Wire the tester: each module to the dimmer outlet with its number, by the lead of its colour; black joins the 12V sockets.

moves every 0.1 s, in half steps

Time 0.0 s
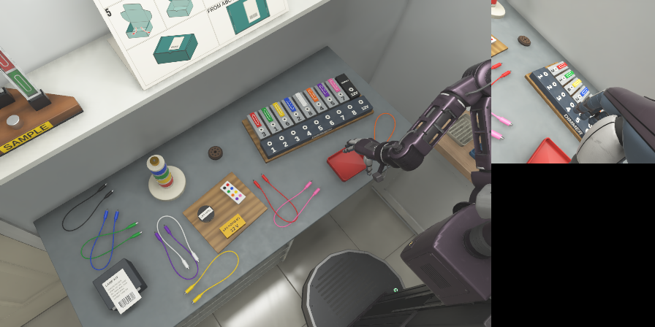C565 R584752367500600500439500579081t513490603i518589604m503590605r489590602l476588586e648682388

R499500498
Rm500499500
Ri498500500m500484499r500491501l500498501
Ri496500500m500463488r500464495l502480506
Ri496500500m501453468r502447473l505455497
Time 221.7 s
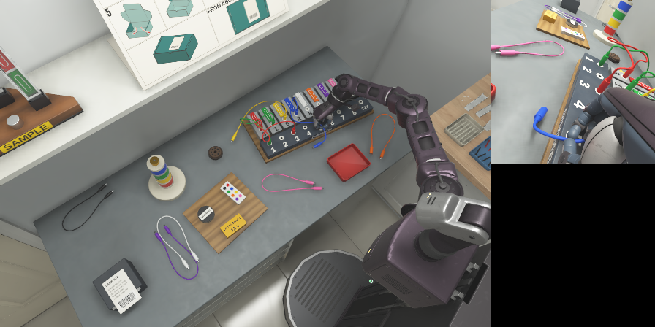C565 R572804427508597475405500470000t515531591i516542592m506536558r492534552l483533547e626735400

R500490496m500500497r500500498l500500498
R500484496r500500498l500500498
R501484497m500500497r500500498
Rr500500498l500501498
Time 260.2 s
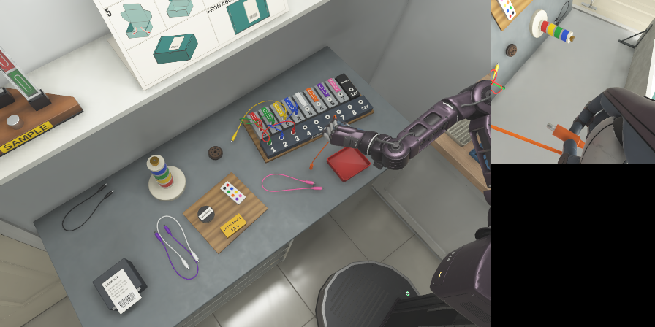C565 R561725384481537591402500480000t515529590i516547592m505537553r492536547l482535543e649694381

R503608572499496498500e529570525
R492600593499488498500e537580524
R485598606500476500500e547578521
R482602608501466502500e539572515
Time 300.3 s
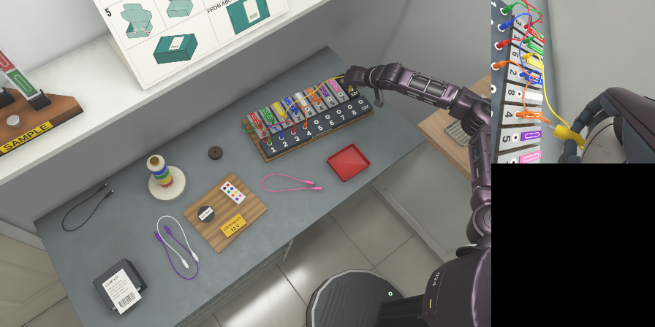C565 R589755441515588544405500532000t515530589i516547591m506537553r491537547l481535543e658707375

R489496493526478494500
R482498492536468490500
R473508493543460491500
R467518496550458494500
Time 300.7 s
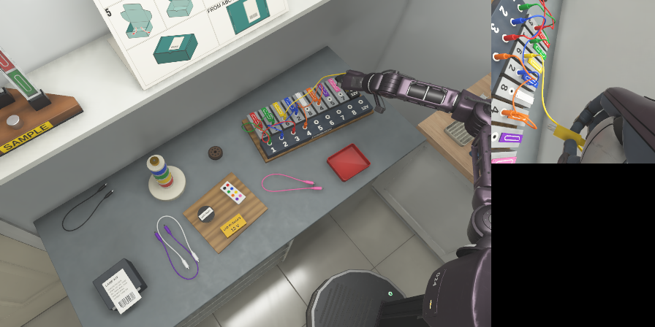C565 R585755441508575566401500512000t515530589i516547591m506537553r491537547l481535543e659707375

R468534498547460498500
R468546498545462502500
R472554496539466503500
R478560494532470502500
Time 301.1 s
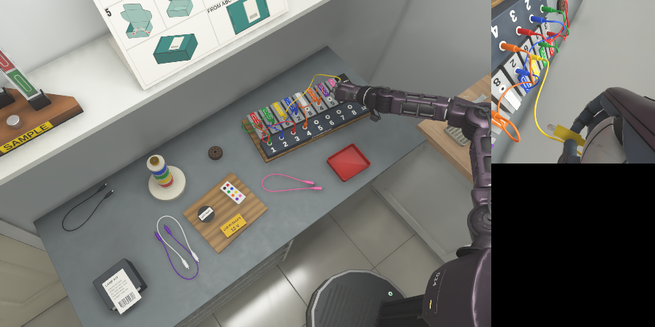C565 R579763442489554584401499488000t515530589i516547591m506537553r491537547l481535543e658711375

R484560493527476503500
R488562495524478505500
R494578497521482504500
R503602501517486502500
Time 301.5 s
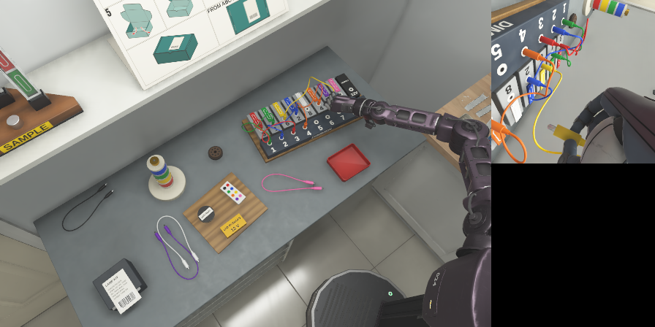C565 R576775441476541588403499474000t515530589i516547591m506537553r491537547l481535543e657727372

R508608502512494500500
R507596500507498500500
R501566497
R498538497
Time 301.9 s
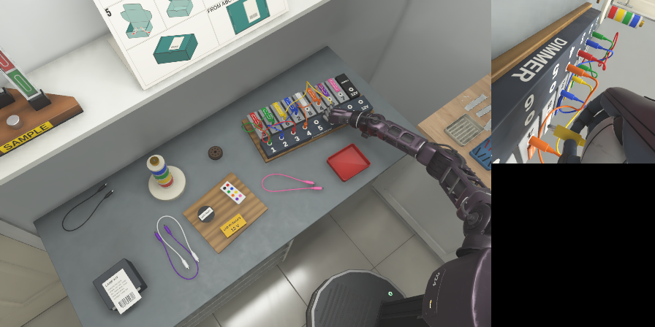C565 R577792442474538589404500472000t515530589i516547591m506537553r491537547l481535543e650750361

R499514498
hold
R499496498
hold
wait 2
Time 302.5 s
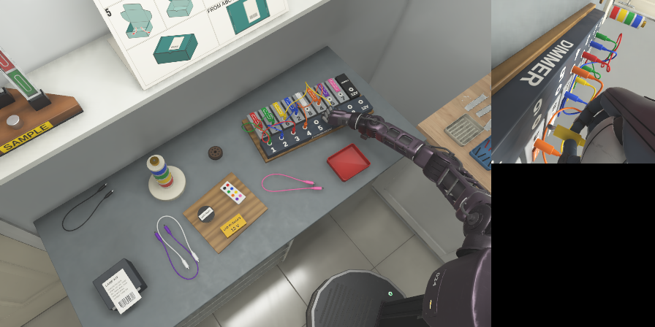C565 R577794442474537589404500472000t515530589i516547591m506537553r491537547l481535543e648752360

R500504500
R500508500
R501514497
R501514497
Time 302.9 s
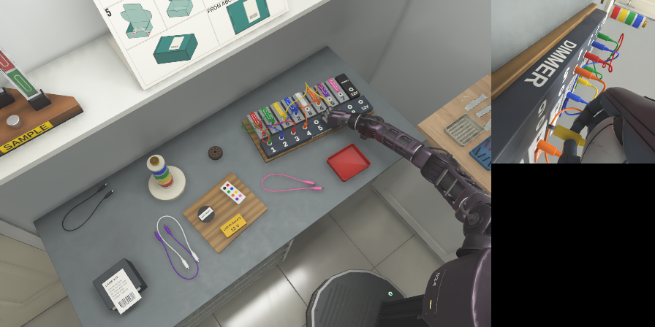C565 R577795442474537589404500472000t515530589i516547591m506537553r491537547l481535543e646753359

R501512497
R499506498
R499504498
R501504497
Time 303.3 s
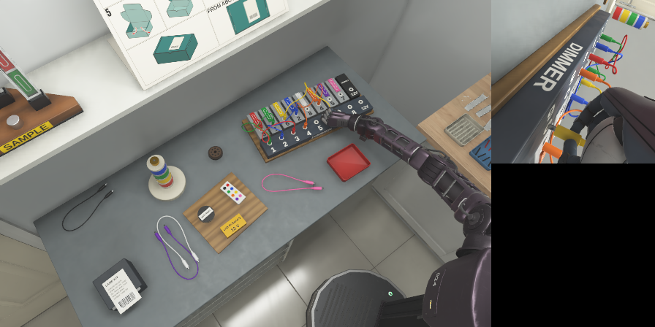C565 R577797442474537589404500472000t515530589i516547591m506537553r491537547l481535543e644755358

hold
hold
hold
R502504499
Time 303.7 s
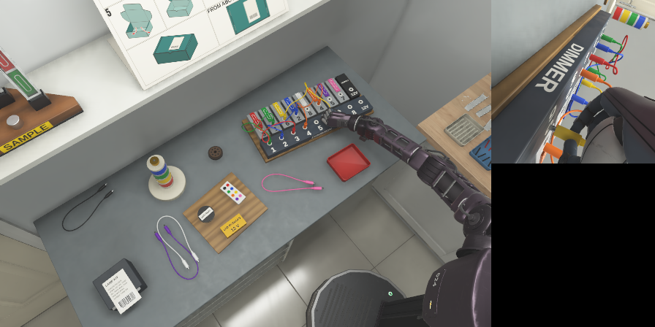C565 R577797442474537589404500472000t515530589i516547591m506537553r491537547l481535543e644755358

R504508500
R504514500
R506516499
R506518499
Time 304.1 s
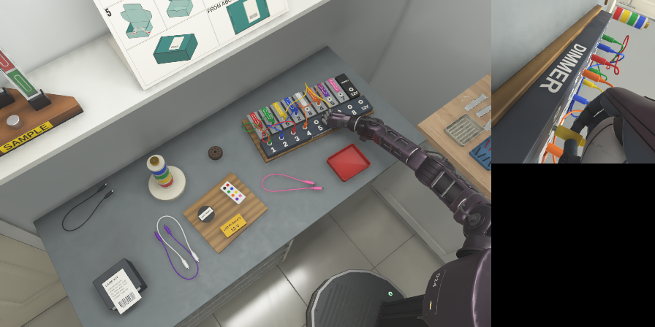C565 R578798442474537589404500472000t515530589i516547591m506537553r491537547l481535543e642755358

R507520500
R506522503
R506522503
R507520500t505522487
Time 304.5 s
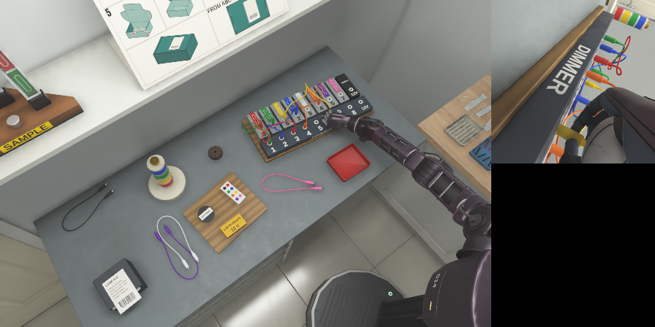C565 R578800443473537589404499472000t514531588i515548591m506537553r491537547l481535543e640756358

Rt504522486
R504514500
R504508500t503517490i504481487
R502500499t502506498i502492497
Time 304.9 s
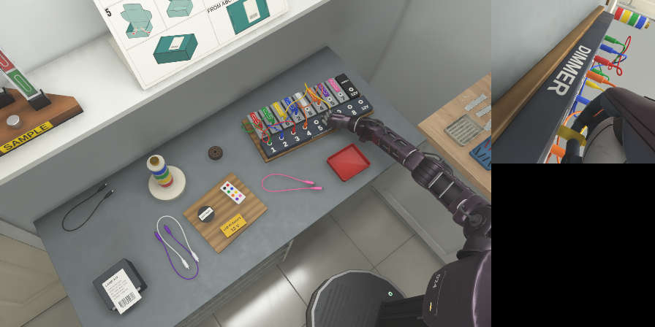C565 R578800442474537589404499472000t513531588i515548591m506537553r491537547l481535543e640756358

R502496499t501499500i500500501
R501496497t500497500i499502500
R502494499t500495501i499503499
R499486498t500491502i499507499m500499504r500498502l501499503
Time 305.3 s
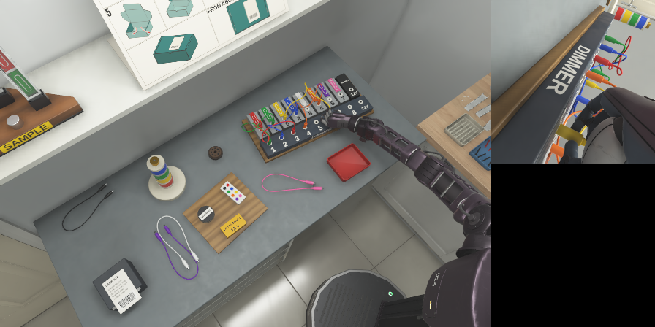C565 R578800443474538589404500472004t514528589i515552592m506537553r491537547l481535543e642756358

R498478497t500494501i499507499m500500505r500499503l500499503
R499470494i499504499m500500505r500499504l500499503
R500468496t501500500m500500505r500499503
R498476497i500499500m500500505r500498503l501498503
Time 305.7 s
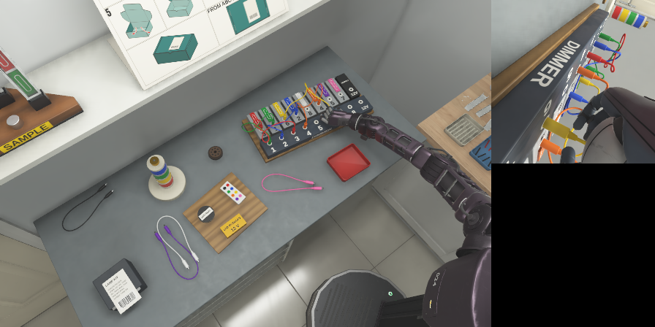C565 R578795442474537589404500472013t514522590i514558591m506537559r492535551l481534546e647753359

Rr500498503
Rl501499502
Rr500500502l501500501
R501498497l500500501
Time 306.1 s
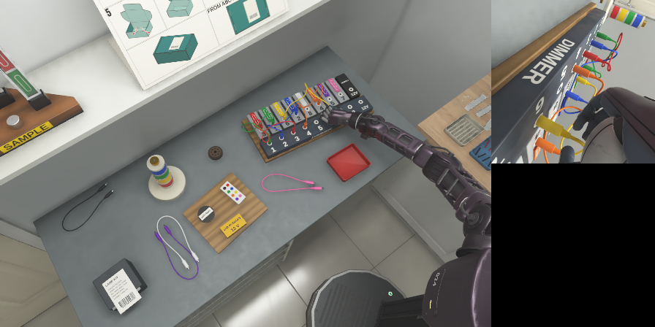C565 R578794442474537589404500472012t514522590i514557591m506537562r492533554l482532549e648753360

R504492491
R507482477r500501501
R510464466
R511446459
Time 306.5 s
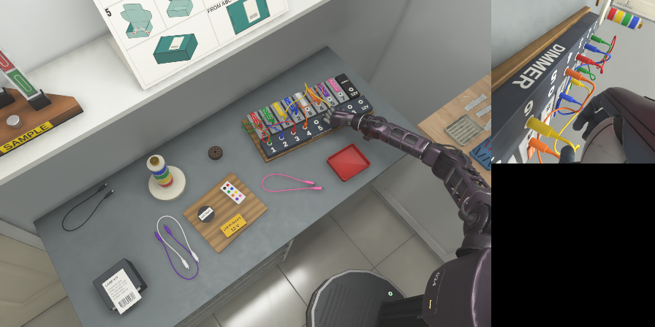C565 R579790439474537589404500472012t515522590i514557591m506537562r492534555l482532550e654750361

R508436465
R504438479
R495426487497500499500
R485404483490500499500
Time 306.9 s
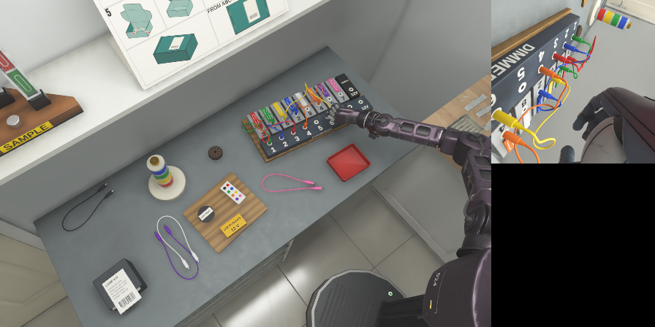C565 R579777434474538589404500472012t515522590i514557591m506537562r492534555l482532550e663736367

R476400470482500497500
R476428459473502493500
R474458452469504490500
R471474447463506489500
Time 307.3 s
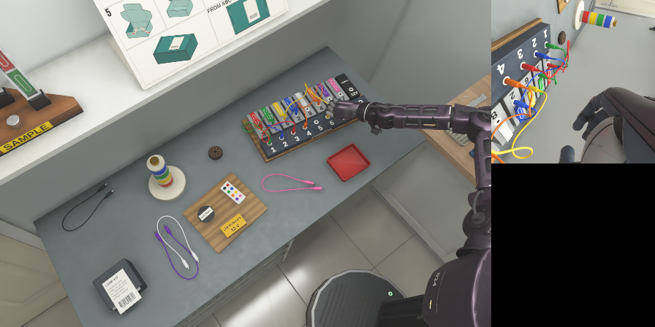C565 R575765427478553582403500474012t515522590i514557591m506537562r492534555l482532550e662713373

R463484436456506489500
R453488423448506486500
R443494410444504487500
R439498404438504485500
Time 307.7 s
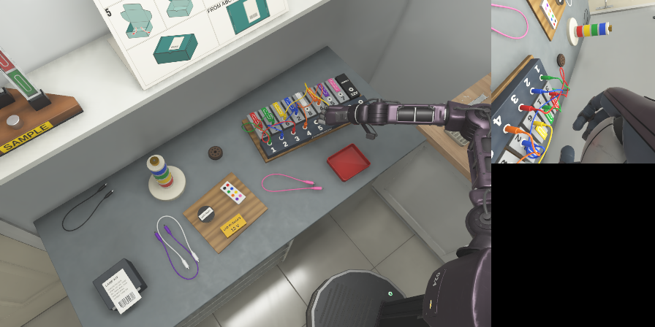C565 R568764415485575565402500478012t515522590i514557591m506537562r492534555l482532550e658712375

R444502412444504487500
R459504434456502491500
R477504460474502495500
R492502482
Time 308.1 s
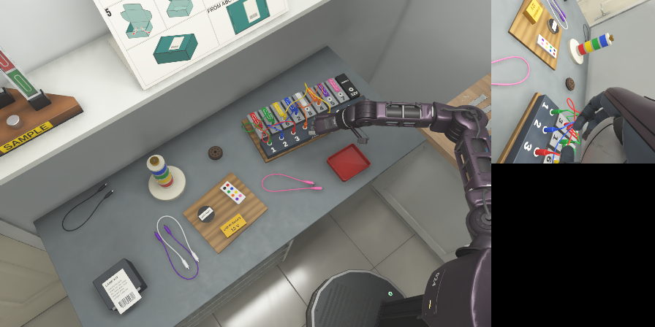C565 R560765401492592539402500480012t515522590i514557591m506537562r492534555l482532550e650716376

R498500492
hold
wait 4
R500500500
hold
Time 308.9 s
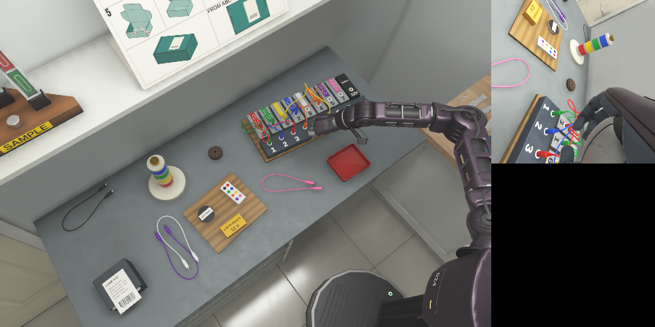C565 R559765401492592538402500480012t515522590i514557591m506537562r492534555l482532550e649716376

hold
hold
B501500501
B506500508
B516501521
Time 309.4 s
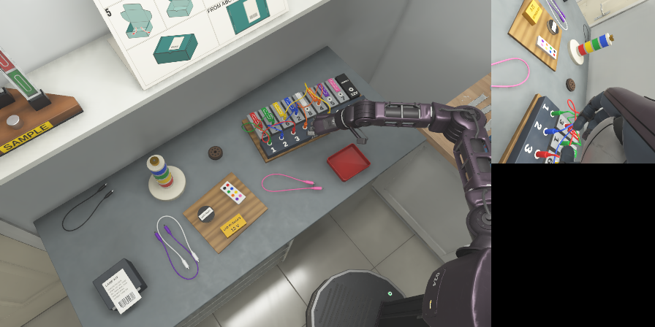C565 R558765401492592539402500479012t515522590i514557591m506537562r492534555l482532550e648716376

B529503536
B540505551
B549506562
B555508571
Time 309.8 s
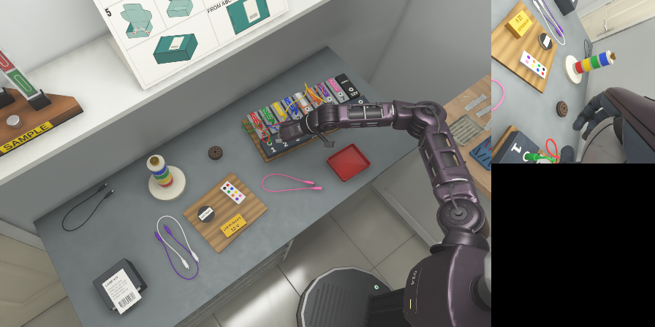C565 R526765393487592537406500467012t515522590i514557591m506537562r492534555l482532550e617716381

B559508576
B560509578
B559508576
B556508571
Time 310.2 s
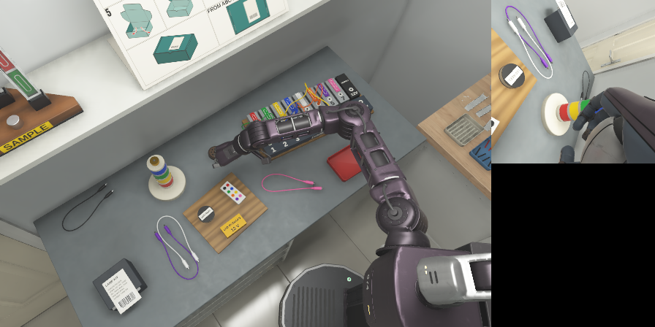C565 R475765372479592533415500447012t515522590i514557591m506537562r492534555l482532550e567716379

B548507562
B540505552
B529503538
B517502522
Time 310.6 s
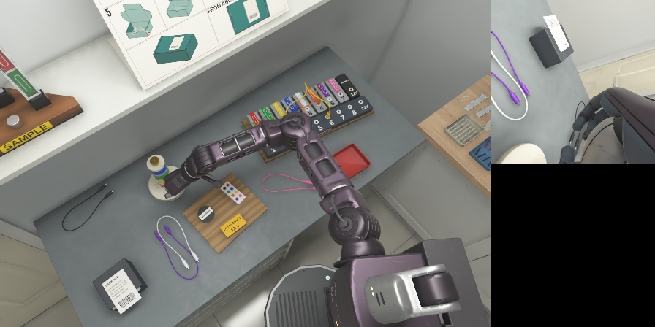C565 R441765350475592530424501435012t515522590i514557591m506537562r492534555l482532550e533716372

hold
hold
hold
hold
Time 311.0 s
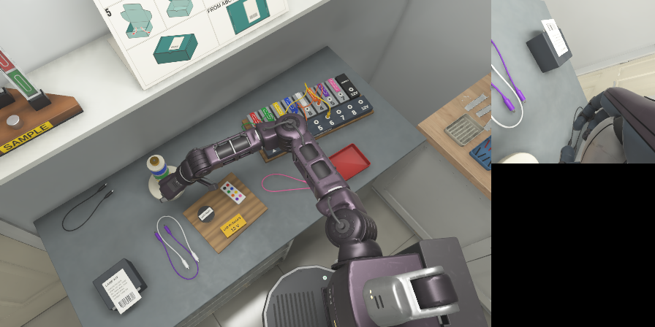C565 R441765348474592530425500434012t515522590i514557591m506537562r492534555l482532550e530716371

hold
hold
hold
hold
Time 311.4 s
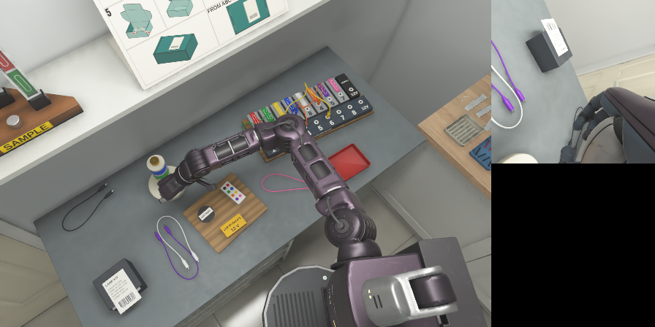C565 R439765348474592530425500434012t515522590i514557591m506537562r492534555l482532550e530716371

R503496489494500494500
R500496477486502487500
R498500445471504475500
R496510414459506466500
